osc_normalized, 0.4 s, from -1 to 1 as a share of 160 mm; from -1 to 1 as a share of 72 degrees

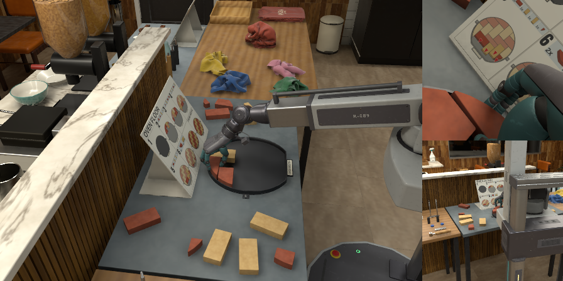R 709 54 832, 0 1 -100, 84 53 1, 32, tips 15 23 122, 24 69 123, 7 70 123, -8 29 64, -17 31 56. Base. Camera 311 1068 1745, 30 -75 -59, -93 -36 -2

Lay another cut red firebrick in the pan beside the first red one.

[-0.001, 0.002, -0.001, 0.000, 0.000, 0.000, 0.27, -0.019, -0.154, 0.050, 0.010, 0.080, 0.013, 0.004, 0.078, 0.020, -0.001, -0.002, 0.006, 0.000, 0.000, 0.000, 0.000, 0.000, 0.000]
